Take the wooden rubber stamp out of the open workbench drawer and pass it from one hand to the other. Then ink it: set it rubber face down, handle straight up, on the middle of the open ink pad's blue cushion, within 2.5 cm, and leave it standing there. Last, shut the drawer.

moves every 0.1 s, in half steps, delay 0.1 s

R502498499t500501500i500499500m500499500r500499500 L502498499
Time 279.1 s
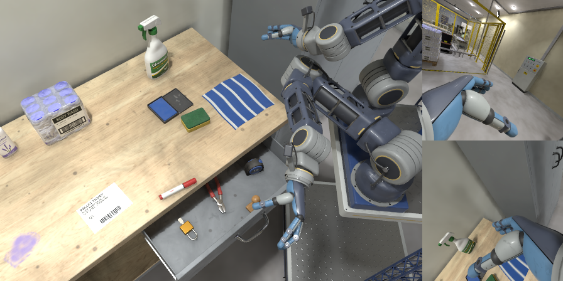C557 R547678459407529522533541585080t513490603i518589604m503590605r489590602e652617439 L537689316417531454451499587081t513510603i518411604m503411605r489410602e574699438

R494500500502496499500t500512501i500488501m500488500r500488500 L497500503500504500500
R479502502503488497500t500511501i500487501 L487504510499512498500
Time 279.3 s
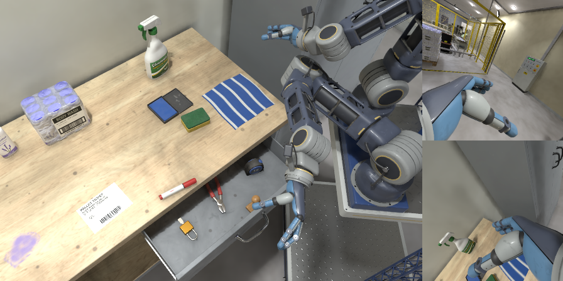C557 R546678459407530521532541585080t513491604i518587605m503589605r489589602e652617439 L536689316417531454451500587081t513510603i518411604m503411605r489410602e574699438

R467510502506480493500t500507500i500494500m500489500r500490500 L473512519499520496500
R460518503508472493500t500504500i500497500 L460516529498528494500
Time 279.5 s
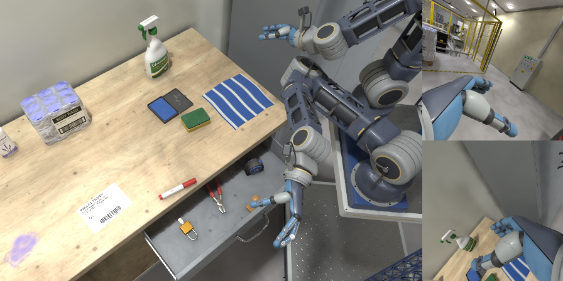C557 R543678459406531517528539587065t513500604i518577605m503579605r489579602e650616438 L534690317415532458456500590081t513510603i518411604m503411605r489410602e574700438

R458526502510466494500t500506500i500497500m500499500 L451518534499534492500
R460530501510464494500t500514500i500492500m500497499 L449520535499538492500
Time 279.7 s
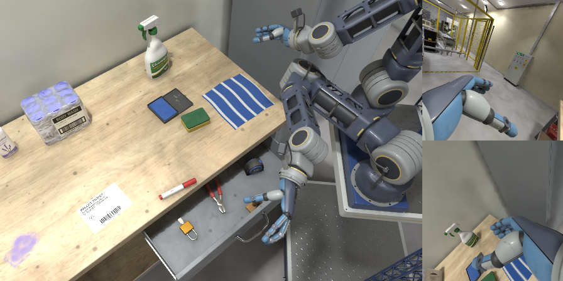C557 R538681459406533507519535591062t513501604i518577605m503576605r490577602e647616438 L529692321412534468466502594081t513510603i518411604m503411605r489410602e574703438

R461532500509462494500t500501500i500499500m500499500 L447520536497538493500
R463534499509462496500i500502500 L446520536497538493500
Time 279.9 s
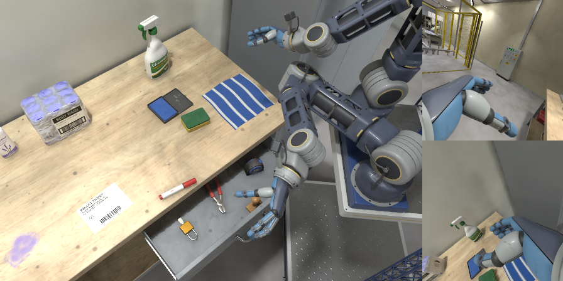C557 R534684459407535496508531595052t513509604i518572605m503575605r490576602e644616438 L523695325409537480480503598081t513510603i518411604m503410605r489410602e573705437

R467534498509464496500t500494500m500501500e475498501 L447520536500536494500e483522485
R469534497509464496500m500501500e454502503 L449518535500536494500
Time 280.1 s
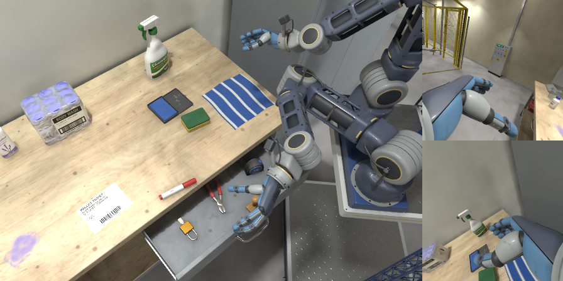C557 R530688459408537484495528596057t513505604i518575605m503575605r490576602e640616438 L517697330408539492494505600081t513510603i518411604m503410605r489410602e572707436

R471534498510466498500 L453518533497534493500
R477534496508466499500 L452516532498534494500
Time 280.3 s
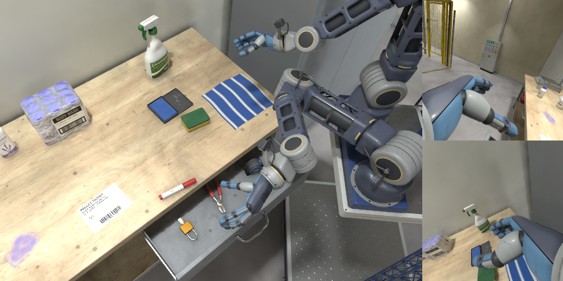C557 R526692458412539474483525595059t513504604i518575605m503575605r490576602e635616439 L511699334409541504507505600081t513510603i518411604m503410605r489410602e570709434

R481536495508466499500 L452520532500534494500
R483540496510464498500 L449518533499534492500
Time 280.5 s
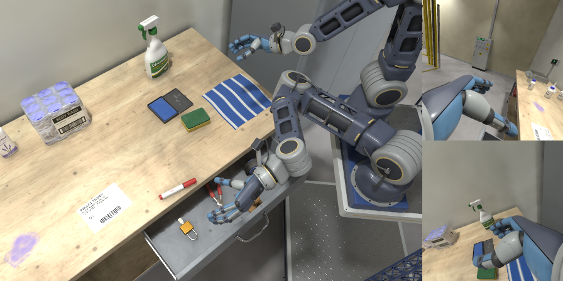C557 R524696458416540465472523593059t513504605i518575605m503576605r490576602e630616439 L506702338411543515519506598081t513510603i518411604m503410605r489410602e569710432

R486544492511462500500 L447518534499536492500e478508476
R489548489510462503500e435516519 L445518535497538493500
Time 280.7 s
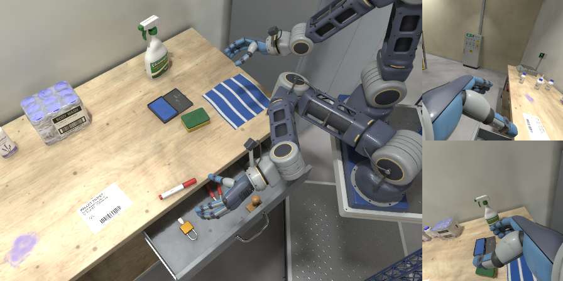C557 R522701457421542455460519589059t513504605i518575605m503576605r490576602e624617440 L500704342415547525531505595081t513510603i518411604m503410605r489410602e567710430

R495550487510462503500e429516521 L446520536497538493500
R501552487510462503500 L444520537500538494500
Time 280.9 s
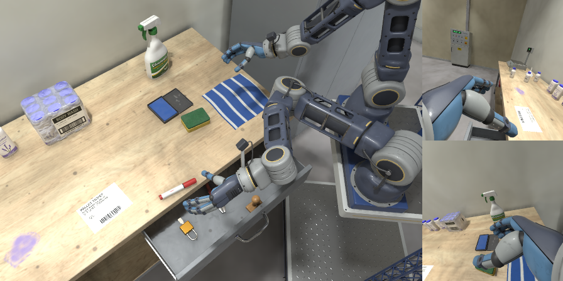C557 R521706456428543446448516584059t513504605i518575605m503576605r490576602e618619442 L494706346421549536545506589081t513510603i518411604m503410605r489410602e564711427

R506556487510464505500 L444522537499538492500
R506554487511464506500 L444518537497538493500e475500465
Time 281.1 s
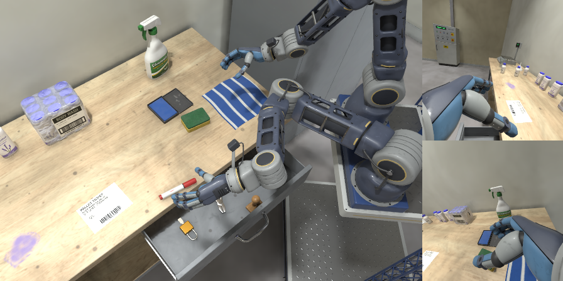C557 R521713454435545439436512576059t513504605i518575605m503576605r490576602e610621444 L488709351428551547557504582081t513510603i518411604m503410605r489410602e562710424

R508554486511464506500 L444520537497536493500e478506466
R510554487511466506500e435536532 L445520535500536494500e478488466
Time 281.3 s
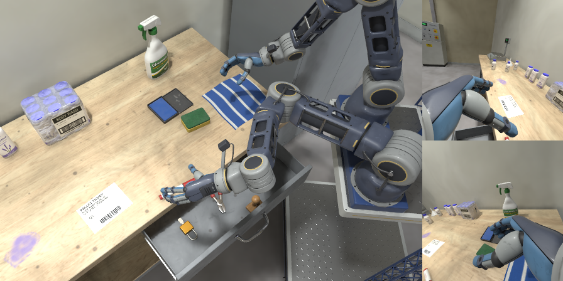C557 R522719452443546432427508568059t513504605i518575605m503576605r490576602e603625448 L482712355437554556568503573081t513510603i518411604m503410605r489410602e559710420

R513550489511468506500 L449518533500534494500e479464469
R518546486510474505500 L459514527498526494500e487456477
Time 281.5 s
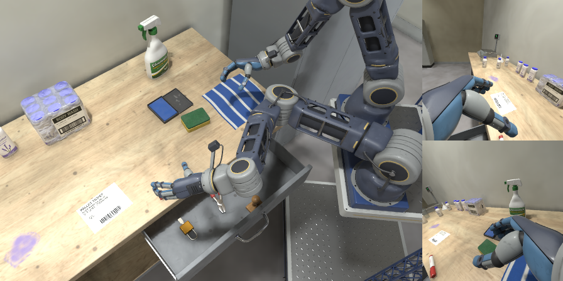C557 R523725451450548428419503558059t513504605i518575605m503576605r490576602e596628451 L476714359446556563577501564081t513510603i518411604m503410605r489410602e557709417

R520530490509482505500 L473504519499518496500e491460482
R512518493 L488502509e497476493
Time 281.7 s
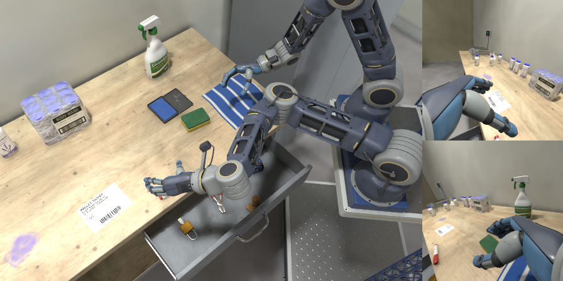C557 R525729449456550425414500551059t513504605i518575605m503576605r490576602e591632454 L472715362453557567582501557081t513510603i518411604m503410605r489410602e555704414

R506504498 L498500501500502500500e499492496
hold
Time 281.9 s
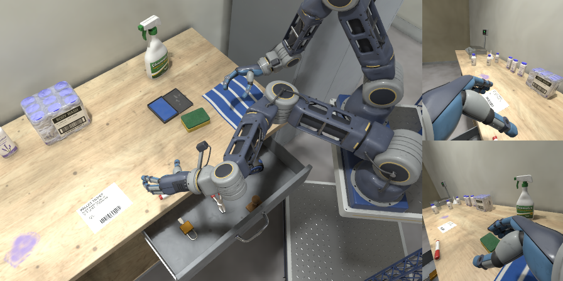C557 R526731449457550425413499549059t513504605i518575605m503576605r490576602e589634455 L471716363455557568584500555081t513510603i518411604m503410605r489410602e555702413

hold
hold
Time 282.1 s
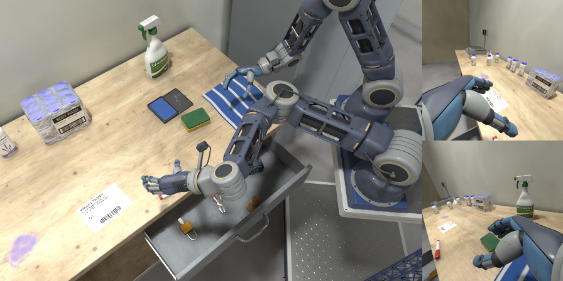C557 R526731449457550425413499549059t513504605i518575605m503576605r490576602e589634455 L471716362455557568584500555081t513510603i518411604m503410605r489410602e555701413

hold
hold
L504496499
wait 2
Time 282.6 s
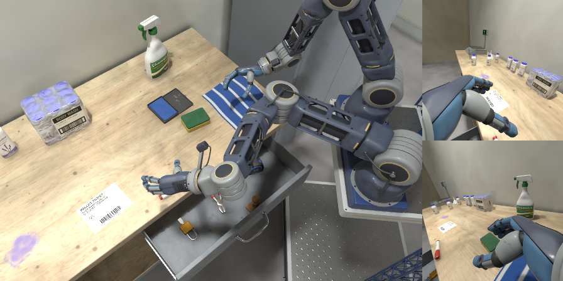C557 R526731449457550425413499549059t513504605i518575605m503576605r490576602e589634455 L471715362455557568584500555081t513510603i518411604m503410605r489410602e555701413

hold
Le503478503
Le507442502
